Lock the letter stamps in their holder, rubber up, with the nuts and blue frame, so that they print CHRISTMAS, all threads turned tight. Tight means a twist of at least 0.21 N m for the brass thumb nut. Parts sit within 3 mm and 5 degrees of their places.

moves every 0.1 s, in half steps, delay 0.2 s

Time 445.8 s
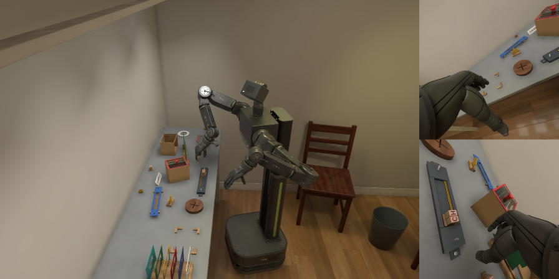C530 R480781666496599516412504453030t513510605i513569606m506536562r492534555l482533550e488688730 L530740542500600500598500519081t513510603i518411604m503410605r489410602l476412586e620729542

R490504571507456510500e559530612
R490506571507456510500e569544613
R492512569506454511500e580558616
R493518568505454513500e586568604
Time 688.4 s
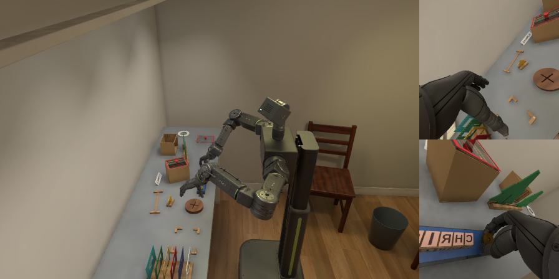C530 R486797659500600500425500566019t512524604i520553605m506558605r491536547l482535543e544722701 L476740523500600500596500472081t513510603i518411604m503410605r489410602l476412586e553702464

Rt507515496
hold
R506500506499504499500t507514496
R506500506499512499500e487490490
R506500506500522500500i498495498m499489496e477482484
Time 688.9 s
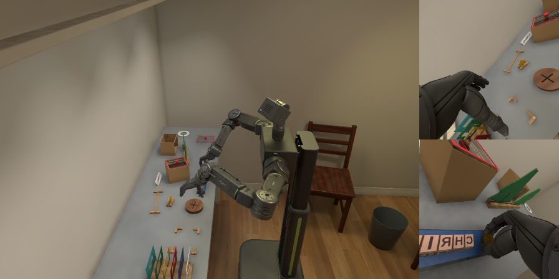C530 R486797659500600500427500568019t512524604i520553605m506558606r491536547l482535543e543721700 L476739523500600500596500472081t513510603i518411604m503410605r489410602l476412586e553702464

R506500506500530500500t508513496e464466474
R506500506500532500500e460464470
R506498506500526500500t508514496e470470471
Rt502513495i499494498m499487495
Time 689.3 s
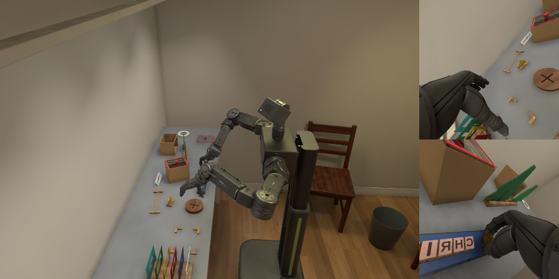C530 R485797659500600500433500574019t512524604i520554605m506558606r491536547l482535543e540719698 L476740523500600500596500472081t513510603i518411604m503410605r489410602l476412586e553702464

Rt498511496i499494498m499486494
Rt497511496
Rt497511496
Rt496512496
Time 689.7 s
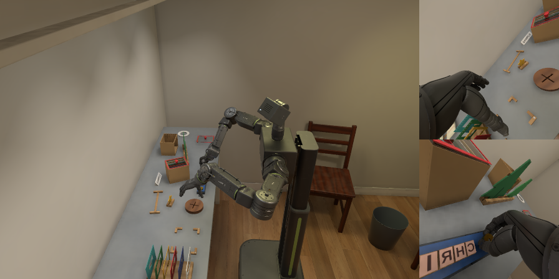C530 R485797659499600500441500581014t519528603i520552604m505558605r491536547l482535543e536715695 L476740523500600500596500472081t513510603i518411604m503410605r489410602l476412586e553702464

R511494505t498506498i499497499m500493497
R511486505t501500500i500501500m500500501
R511478505t500499500m500501500e503480503
R510472504t500499500i500501500m499501500e501474501
R506476503500498500500t499499500i499500499m500501499 Le494500503
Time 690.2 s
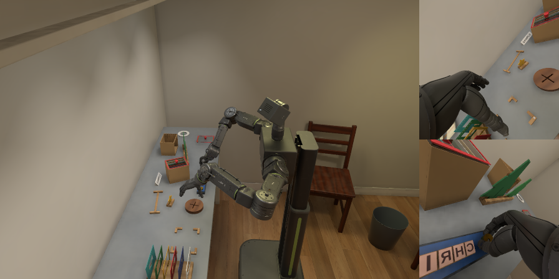C530 R485797660500600500441500581017t520527604i520554605m506559606r491536547l482535543e536715695 L476740523500600500596500472081t513510603i518411604m503410605r489410602l476412586e553702464

R503486500500494500500t500498500i499501500m500503500
R500496500500486500500t497491501i500508501m500506500r500500503l500498502
R499498501500478500500t495491501i500508501m500503500r500499503l500499502e509492505
R501498501500472500500t495492501r500498506l501498505
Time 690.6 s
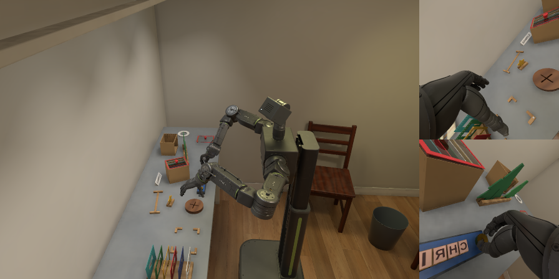C530 R486793660500600500440500580021t519525604i520556605m506561605r491536547l482535543e537712696 L476739523500600500596500472081t513510603i518411604m503410605r489410602l476412586e553702464

R504498501500470500500t496496500i500503500r500499503l500499503
R504498501500456500500
R503500500500432500500t499499500r500500502l501499502e550508540
R501500501500412500500t499499500e575528555
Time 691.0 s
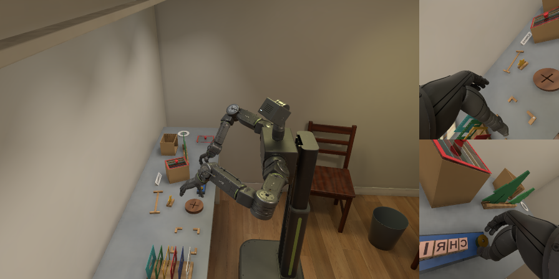C530 R486793660500600500430500571034t514516605i520563606m506564605r491534552l482533547e539711698 L476739523500600500596500472081t513510603i518411604m503410605r489410602l476412586e553702464

R503498503500400500500l501500501e588538559
R503498506500412503500r500500502l500500501
R502496504500444503500
Rl500500501
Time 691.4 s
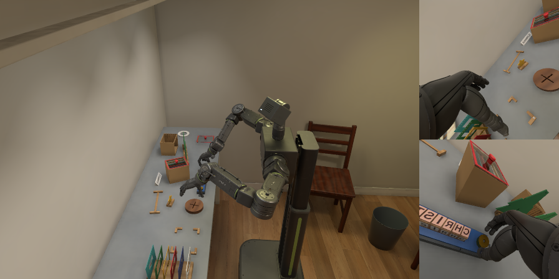C530 R486793660501600500404501528036t513515604i520564606m506564605r492534554l482532549e549714705 L476739523500600500596500472081t513510603i518411604m503410605r489410602l476412586e553701464

hold
hold
hold
R504510501t500502500i500498500m500498500
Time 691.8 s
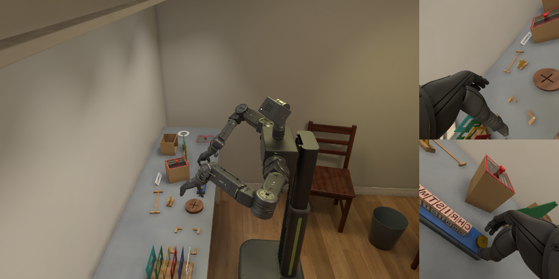C530 R486793660500600500401500511036t513515604i520564606m506564605r492534555l482532550e555715708 L476739523500600500596500472081t513510603i518411604m503410605r489410602l476412586e553701464

R504520501t500505499i500497499m500497499
R504524501t500502500i500498500m500498500
R503522500t500504500i500497500m500498500
R501514499t500499500i500500501m500500501
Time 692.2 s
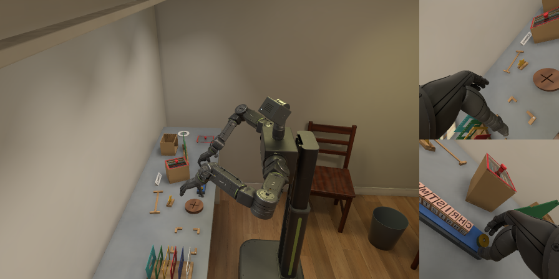C530 R486795660500600500401500511031t513518604i520561605m506562605r492534555l482532550e555716708 L476739523500600500596500472081t513510603i518411604m503410605r489410602l476412586e553701464

Rt500499500
Ri500501500
hold
hold
